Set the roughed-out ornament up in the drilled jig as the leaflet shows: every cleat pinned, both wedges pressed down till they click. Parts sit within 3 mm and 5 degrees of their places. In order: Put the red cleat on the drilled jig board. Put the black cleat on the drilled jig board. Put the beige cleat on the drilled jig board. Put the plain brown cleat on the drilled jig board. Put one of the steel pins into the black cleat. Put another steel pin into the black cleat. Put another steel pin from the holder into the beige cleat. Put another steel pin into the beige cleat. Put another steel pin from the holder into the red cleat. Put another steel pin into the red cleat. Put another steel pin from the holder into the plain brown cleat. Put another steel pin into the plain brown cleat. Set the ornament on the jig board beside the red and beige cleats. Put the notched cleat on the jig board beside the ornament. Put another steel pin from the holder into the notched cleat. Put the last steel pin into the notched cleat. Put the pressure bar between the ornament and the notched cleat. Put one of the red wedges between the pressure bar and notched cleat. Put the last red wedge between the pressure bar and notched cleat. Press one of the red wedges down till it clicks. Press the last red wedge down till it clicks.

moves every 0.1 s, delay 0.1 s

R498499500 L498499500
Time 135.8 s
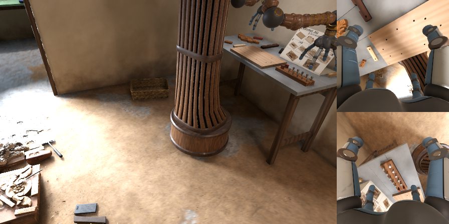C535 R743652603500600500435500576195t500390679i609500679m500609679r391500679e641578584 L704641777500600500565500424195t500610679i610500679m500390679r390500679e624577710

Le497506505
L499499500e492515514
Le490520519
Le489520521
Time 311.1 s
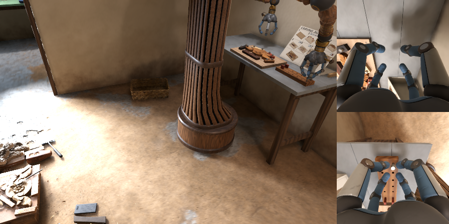C535 R749683621500600500408500538033t500474679i526500678m500526679r474500679e687550562 L738667820500600500539500592067t500543679i543500679m500456679r456500679e646580866

R499505501t500502500i498500500m500498500r502500500
R499510501t500505500i496500500m500495500r505500500
R499511501i496500500
R499509501t500505500i496500500m500495500r505500500
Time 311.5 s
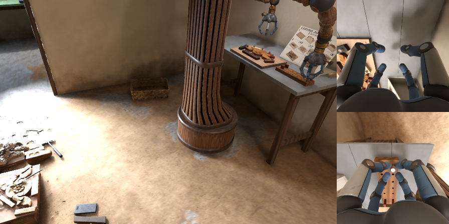C535 R749686621500600500408500538027t500477679i524500679m500524679r477500679e688552563 L738667820500600500539500592067t500543679i543500679m500456679r456500679e646580866

R499505501500500500500t500505500i495500500m500495500r505500500
Rt500505500m500495500r505500500
Rt500505500i495500500m500495500r505500500
R498499500t500505500i495500500m500495500r505500500
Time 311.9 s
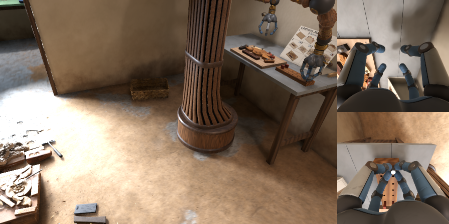C535 R749688621500600500408500538015t500483679i519500679m500518679r482500679e688555563 L738667820500600500539500592067t500543679i543500679m500456679r456500679e646580866

Rt500505500i495500500m500494500r505500500
R499498500t500501499i499500499m500498499r502500499
R499490501t500504497i495500496m500493495r506500496
R499482502t500507496i490500494m500489493r510500494
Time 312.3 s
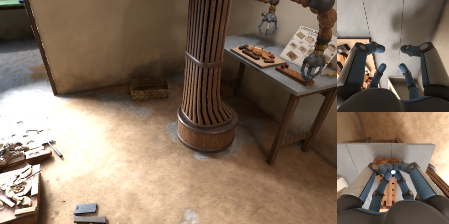C535 R749687621500600500408500538012t500485680i517500679m500517680r484500680e688554563 L738667820500600500539500592067t500543679i543500679m500456679r456500679e646580866

R496477506t500507496i491500495
R491477514m500490495r509500495
R484482527e509490504
R478489541
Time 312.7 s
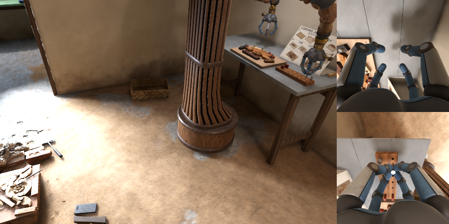C535 R747678625500600500408500539011t500486679i516500678m500516679r485500679e687549562 L738667820500600500539500592067t500543679i543500679m500456679r456500679e646580866

R476493547
R475496549
R474497548
R474496548
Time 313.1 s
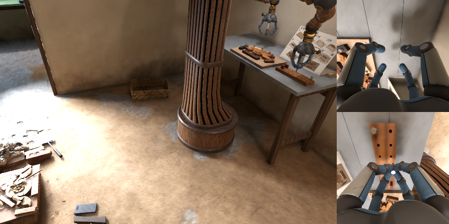C535 R736676646500600500408500539011t500486679i516500678m500516679r485500679e693551566 L738667820500600500539500592067t500543679i543500679m500456679r456500679e646580866

R474496548
R474497548
R473497549
R473496549
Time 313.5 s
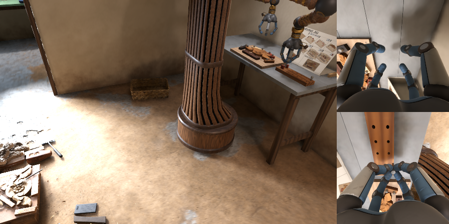C535 R725675667500600500408500539011t500486679i516500678m500516679r485500679e703560573 L738667820500600500539500592067t500543679i543500679m500456679r456500679e646580866

R474496548
R474497548500499501500
R474497548
R474497548
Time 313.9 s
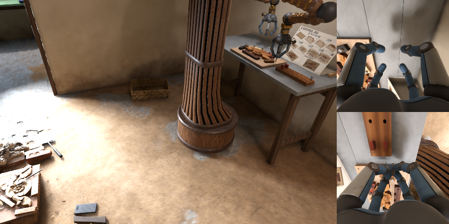C535 R714673689499600500407500538011t500486679i516500678m500516679r485500679e716571587 L738667820500600500539500592067t500543679i543500679m500456679r456500679e646580866

R474497548
R474497548
R474496548
R474497548501500500500e514529554
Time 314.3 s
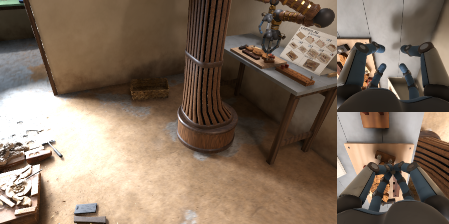C535 R703672711499600500407499538011t500486679i516500678m500516679r485500679e727583608 L738667820500600500539500592067t500543679i543500679m500456679r456500679e646580866

R474497548e510528556
R474497548
R474497547
R474497547
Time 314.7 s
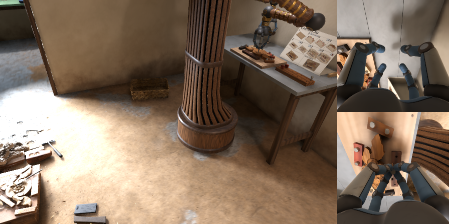C535 R692671732499600500408499538011t500486679i516500678m500516679r485500679e732595633 L738667820500600500539500592067t500543679i543500679m500456679r456500679e646580866

R474497547
R475498546
R477503543
R479508538
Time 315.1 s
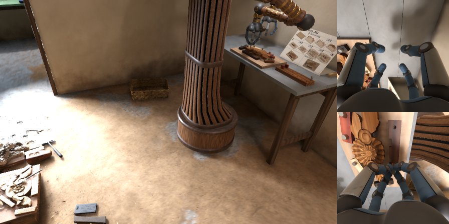C535 R681670753499600499407499538011t500486679i516500678m500516679r485500679e732603660 L738667820500600500539500592067t500543679i543500679m500456679r456500679e646580866

R486513525
R493514511
R498509502
hold
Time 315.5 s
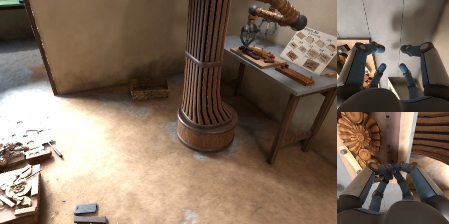C535 R675676763499600499407499538011t500486679i516500678m500516679r485500679e729607674 L738667820500600500539500592067t500543679i543500679m500456679r456500679e646580866

hold
hold
hold
hold
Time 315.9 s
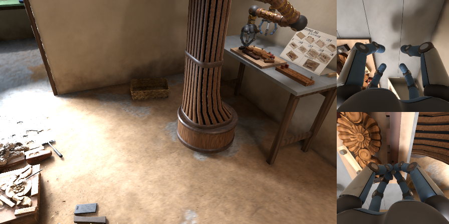C535 R676676763499600500407499538011t500486679i516500678m500516679r485500679e728607673 L738667820500600500539500592067t500543679i543500679m500456679r456500679e646580866

hold
R500500497i493499497
hold
hold
hold
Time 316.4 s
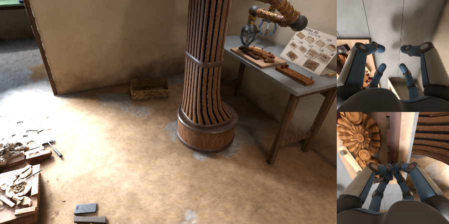C535 R676676763499600500407499538011t500486679i516500679m500516679r485500679e728608673 L738667820500600500539500592067t500543679i543500679m500456679r456500679e646580866

R500505499
R501511498
R500515498
R499517499
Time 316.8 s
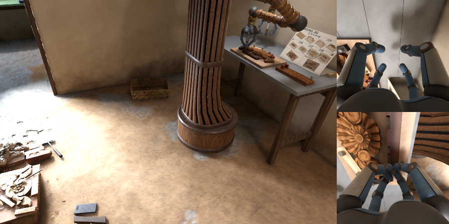C535 R676679763499600500407499538011t500486679i516500679m500516679r485500679e728608672 L738667820500600500539500592067t500543679i543500679m500456679r456500679e646580866

R499517499500500499500
R499514499
R499508499i492500496r508500496
R500502499
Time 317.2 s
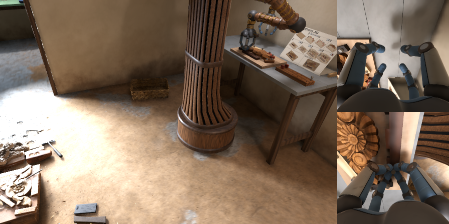C535 R676686763500600500407500538011t500486679i516500679m500516679r485500679e726611672 L738667820500600500539500592067t500543679i543500679m500456679r456500679e646580866

hold
hold
R499500499t500505498i494500497m500493496r506500497
R499501499t500502499i498500499m500497499r502500499
Rt500499500i501500500m500501500r499500500
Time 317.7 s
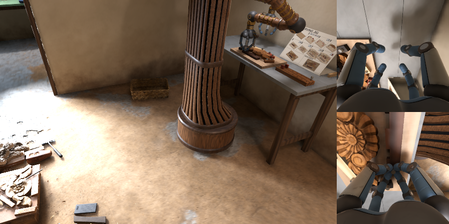C535 R676687763500600500407500538011t500485679i516500679m500516679r485500679e726611672 L738667820500600500539500592067t500543679i543500679m500456679r456500679e646580866

Ri501500500r499500500
Rt500498500i502500500m500502500r498500500
R500499499t500497500i503500500m500503500r497500500
R500491499t500493500i506500500m500507500r493500500
R500482497t500491500i508500500m500509500r491500500
R505478488i506500500m500507500
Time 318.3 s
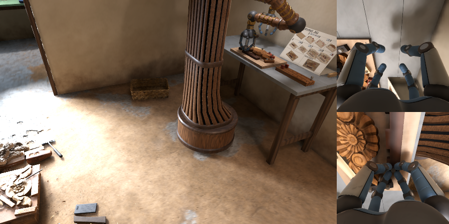C535 R676686763500600500407500538019t500481679i520500679m500520679r481500679e726610672 L738667820500600500539500592067t500543679i543500679m500456679r456500679e646580866

R512479478m500503500
R520486466
R524494457
R526498454
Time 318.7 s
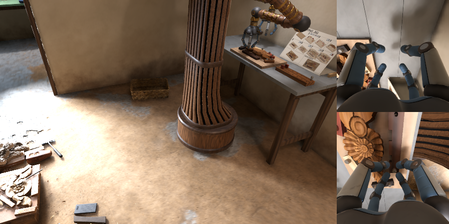C535 R681678754500600500407500538032t500474679i526500679m500526679r474500679e730606662 L738667820500600500539500592067t500543679i543500679m500456679r456500679e646580866

R527500454
R527501455
R527501455
R526500454
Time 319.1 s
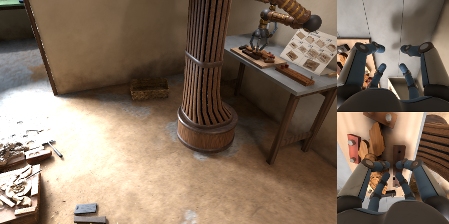C535 R694677734500600501407500538032t500474679i526500679m500526679r474500679e732598637 L738667820500600500539500592067t500543679i543500679m500456679r456500679e646580866

R526500454
R526500455
R527501455
R527501455
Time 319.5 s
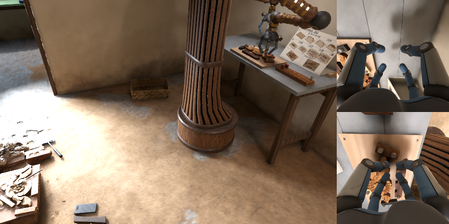C535 R707678711500600501407500538032t500474679i526500679m500526679r474500679e726584608 L738667820500600500539500592067t500543679i543500679m500456679r456500679e646580866

R526501455
R526500455
R526500455
R527500455
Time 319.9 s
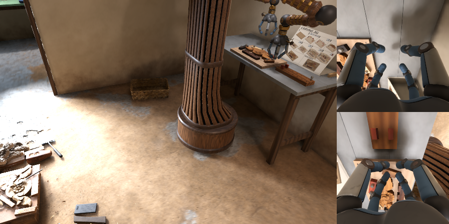C535 R718678693500600500407500538032t500474679i526500679m500526679r474500679e720575594 L738667820500600500539500592067t500543679i543500679m500456679r456500679e646580866

R526500455
R526500455
R526500455
R526500455
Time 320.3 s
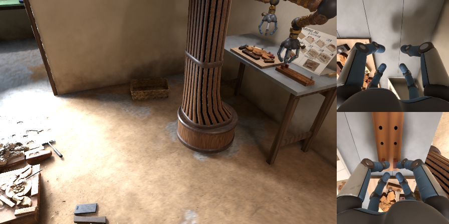C535 R730679673500600501407500538032t500474679i526500679m500526679r474500679e711564580 L738667820500600500539500592067t500543679i543500679m500456679r456500679e646580866

R526501455
R526500456
R527500456
R527500456
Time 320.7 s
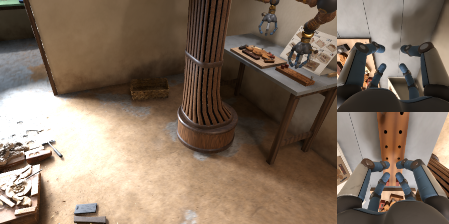C535 R742679653500600500407499538032t500474679i526500679m500526679r474500679e703555572 L738667820500600500539500592067t500543679i543500679m500456679r456500679e646580866

R526500456
R524501458
R521503463
R515506472
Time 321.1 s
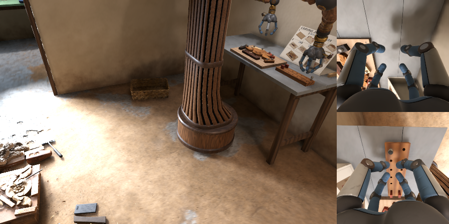C535 R755680633499600501407499538032t500474679i526500679m500526679r474500679e697551568 L738667820500600500539500592067t500543679i543500679m500456679r456500679e646580866

R509507483
R504504493
hold
hold
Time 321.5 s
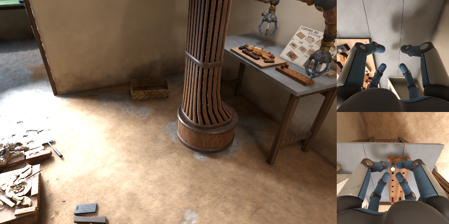C535 R760683624499600501407499538032t500474679i526500679m500526679r474500679e696552567 L738667820500600500539500592067t500543679i543500679m500456679r456500679e646580866

hold
hold
hold
R498499502500501500500
hold
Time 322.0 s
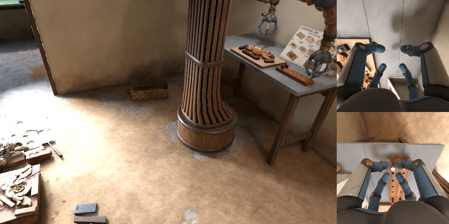C535 R760683624500600500407500538032t500474679i526500679m500526679r474500679e696552567 L738667820500600500539500592067t500543679i543500679m500456679r456500679e646580866

hold
hold
R498504501t500505500i495500500m500495500r505500500
R498509502
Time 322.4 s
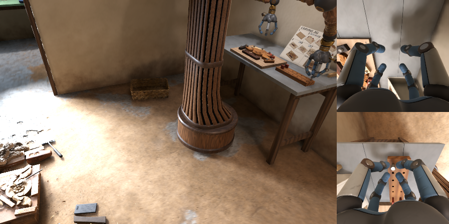C535 R760683625500600500408500539032t500474679i526500679m500526679r474500679e696552567 L738667820500600500539500592067t500543679i543500679m500456679r456500679e646580866

R499511502t500505500i495500500m500495500r505500500
R499509501499499499500t500505500i495500500m500495500r506500500
R499504500t500505500i495500500m500495500r506500500
R499500500500500500500t500505500i495500500m500495500r506500500
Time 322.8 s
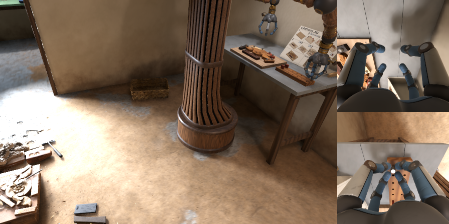C535 R759688625500600500408500538021t500480679i520500679m500520679r479500679e697556568 L738667820500600500539500592067t500543679i543500679m500456679r456500679e646580866

Rt500505500i494500500m500494500r506500500
Rt500505500i494500500m500494500r506500500
Rt500502499i496500498m500496498r504500498
R498498500t500505496i492500494m500492494r508500494
